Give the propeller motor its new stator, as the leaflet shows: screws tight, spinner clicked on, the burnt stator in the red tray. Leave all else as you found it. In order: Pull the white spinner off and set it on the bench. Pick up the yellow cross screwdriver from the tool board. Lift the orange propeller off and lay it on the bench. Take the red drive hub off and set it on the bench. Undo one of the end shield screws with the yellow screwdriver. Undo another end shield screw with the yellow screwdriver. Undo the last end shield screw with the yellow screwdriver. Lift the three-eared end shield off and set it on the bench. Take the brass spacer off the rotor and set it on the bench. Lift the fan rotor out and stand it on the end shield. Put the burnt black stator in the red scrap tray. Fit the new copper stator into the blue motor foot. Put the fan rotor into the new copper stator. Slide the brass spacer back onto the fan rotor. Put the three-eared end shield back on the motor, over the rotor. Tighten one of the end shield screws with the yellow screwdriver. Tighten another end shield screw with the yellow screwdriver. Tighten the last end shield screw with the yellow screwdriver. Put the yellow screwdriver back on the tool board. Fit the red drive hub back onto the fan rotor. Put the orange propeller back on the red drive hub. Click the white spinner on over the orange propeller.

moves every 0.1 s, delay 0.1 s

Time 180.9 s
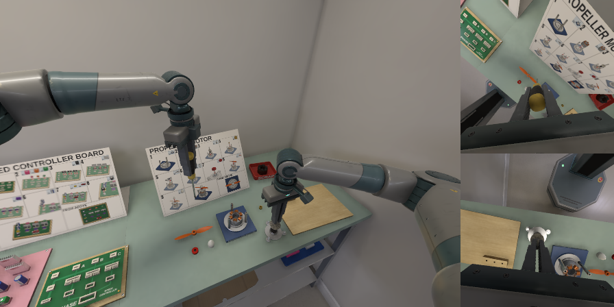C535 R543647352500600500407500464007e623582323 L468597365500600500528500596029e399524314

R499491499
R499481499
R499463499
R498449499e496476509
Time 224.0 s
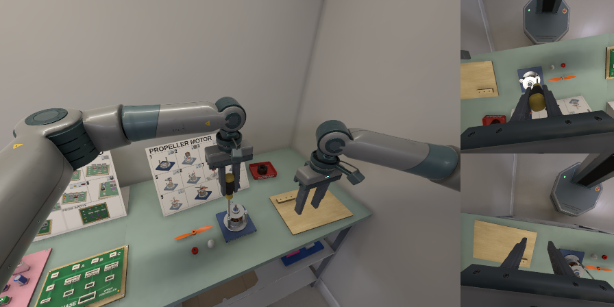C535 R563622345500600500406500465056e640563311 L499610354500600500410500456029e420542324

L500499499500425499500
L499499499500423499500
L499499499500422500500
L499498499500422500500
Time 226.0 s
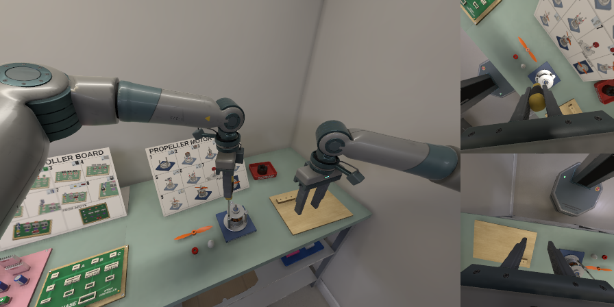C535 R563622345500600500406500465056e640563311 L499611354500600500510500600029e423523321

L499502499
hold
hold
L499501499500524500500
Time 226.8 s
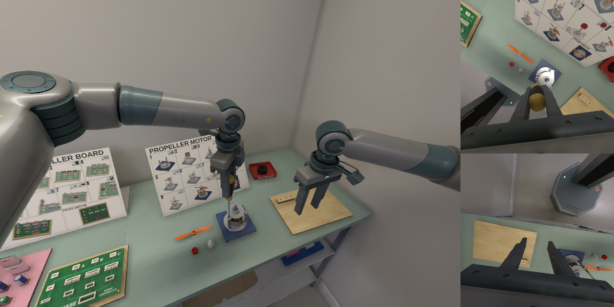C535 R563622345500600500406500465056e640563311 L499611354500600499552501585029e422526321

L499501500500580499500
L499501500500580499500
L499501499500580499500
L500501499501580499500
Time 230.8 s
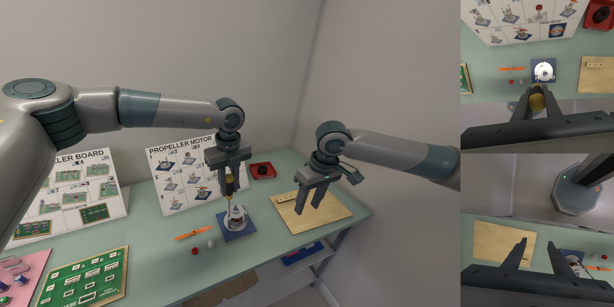C535 R563622345500600500406500465056e640563310 L499611354501600500584500554029e421529322

L499498498500421501500
L499500498500432500500
L499503498500455500500
L499505498
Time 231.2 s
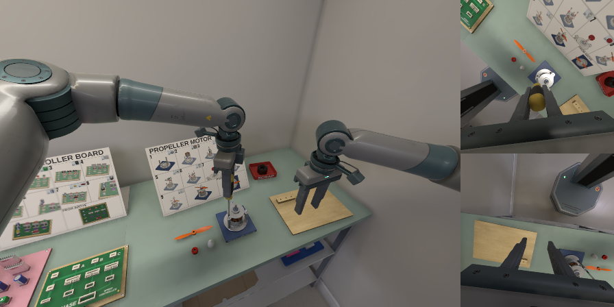C535 R563622345500600500406500465056e640563311 L499610354500600500518500598029e423522320

hold
hold
hold
L499501499
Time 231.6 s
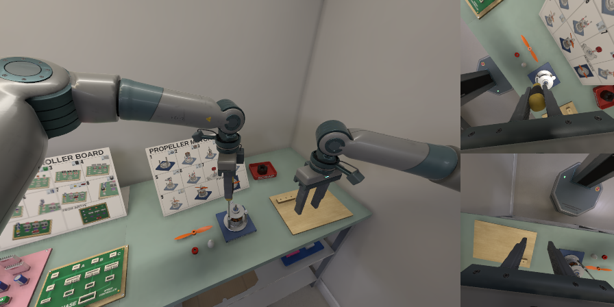C535 R563622345500600500406500465056e640563311 L499611354500600500505500600029e424521320

hold
L499501499500502500500
L499501499500521500500
L499501499500543500500
L499501500500562500500
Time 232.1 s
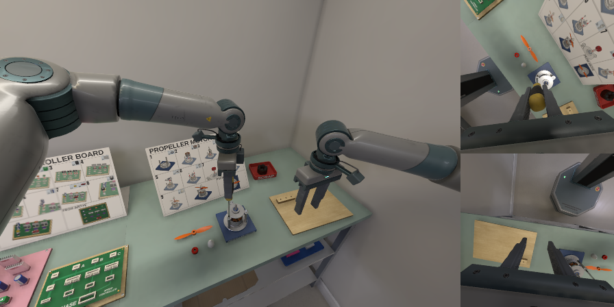C535 R563622345500600500406500465056e640563311 L499611354500600500510500600029e424522320

L499501500500571500500
L499501500500574500500
L499501499501575499500
L499501499501576499500
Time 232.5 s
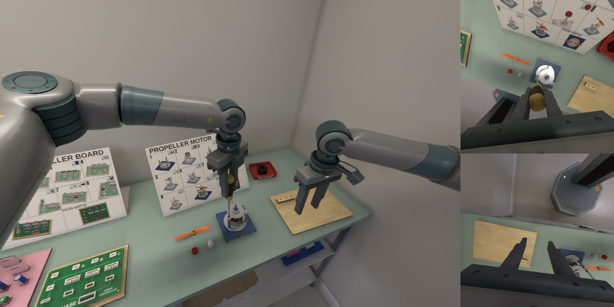C535 R563622345500600500406500465056e640563311 L499611354500600499572501569029e423527322

L499501499501576499500
L499501500500576499500
L500501500500576500500
L500501500500576499500e500513503
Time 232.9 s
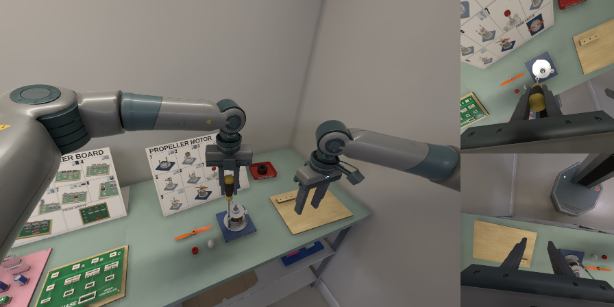C535 R563622345500600500406500465056e640563311 L499611354500600499600500494029e421532323

L500501499501576499500
L499501499501576499500
L499501499501576499500
L499501499500577499500
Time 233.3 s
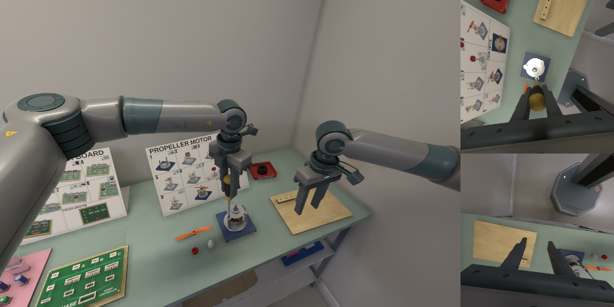C535 R563622345500600500406500465056e640563311 L500612354499600499563500423029e421536324

L499501499500574499500
L500501499501557499500
hold
hold
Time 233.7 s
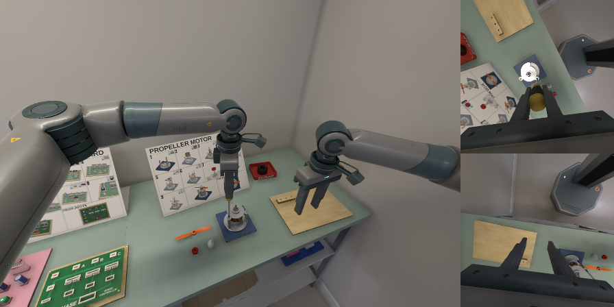C535 R563622345500600500406500465056e640564311 L500612354499600499492499400029e421539324

hold
hold
hold
L500497499501500499500
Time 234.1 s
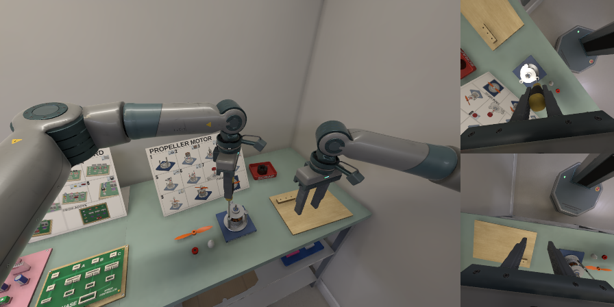C535 R563622345500600500406500465056e640563311 L500612354499600499481499402029e421540324

L500493499501493499500
L499487499501472499500
L500482501501450500500
L500486507500437500500e507483498
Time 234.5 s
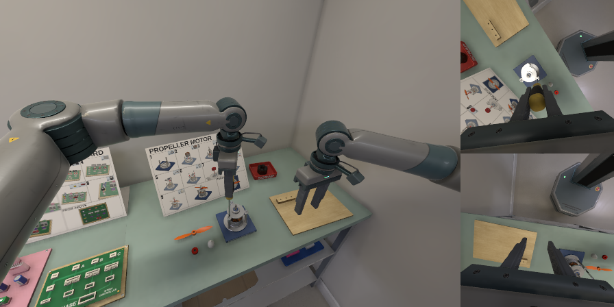C535 R563622345500600500406500465056e640563310 L500610354500600500496500400029e420539324

L501492516500434500500e512489500
L502496523500434500500e515493501
L502498526501435500500e517496502
L503499526501435500500e518497502
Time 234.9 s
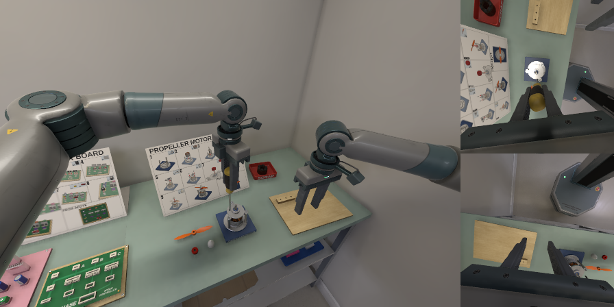C535 R563622345500600500406500465056e640563311 L500607360500600499564499423029e423534323

L503499526501436500500e520496502
L502498526501436500500
L502498524501435500500
L501499517501431500500
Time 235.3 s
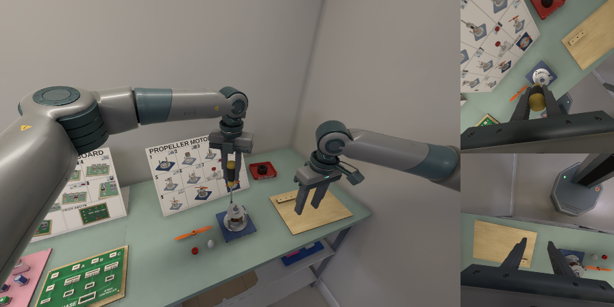C535 R563622345500600500406500465056e640563310 L502607368500600499599500484029e428532324

L500500509501427500500
L499500502500424500500
L498500499500422500500
L498500498500422500500
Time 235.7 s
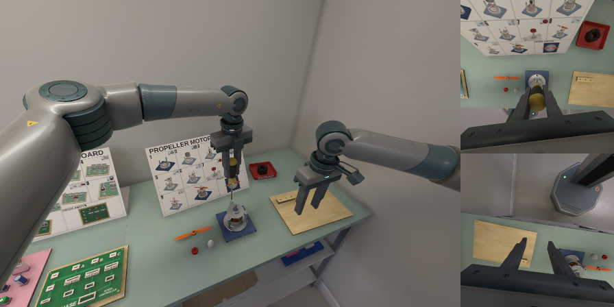C535 R563622345500600500406500465056e640563310 L502607372500600500580500560029e432530323

L499500498500425500500
L499499498500446500500
L499499498500469500500
hold
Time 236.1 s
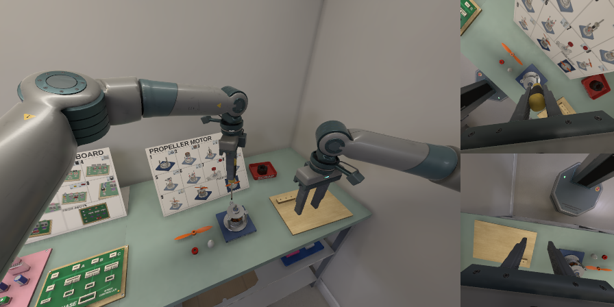C535 R563622345500600500406500465056e640563310 L502608372500600500518500598029e433526323

hold
hold
hold
hold
L500502498500476500500
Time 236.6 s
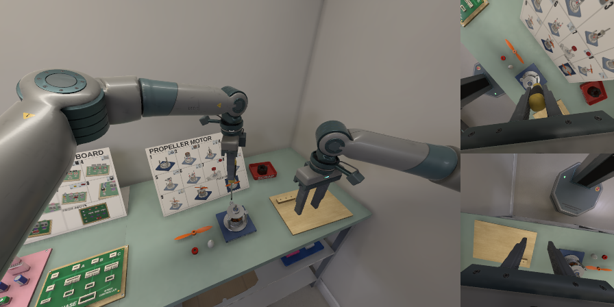C535 R563622345500600500406500465056e640563310 L502608372500600500512500599029e433526322

L500506497500456500500
L500508497500457500500
L499509497500473500500
L499506498
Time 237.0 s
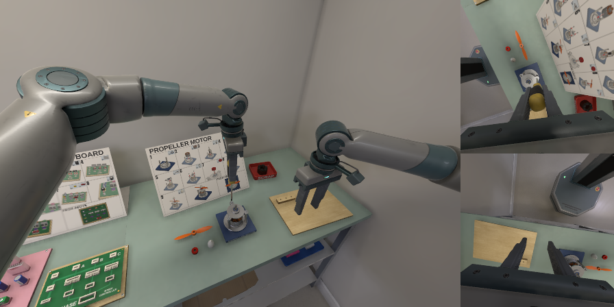C535 R563622345500600500406500465056e640563310 L502610371500600500479500598029e434525322

hold
hold
hold
hold
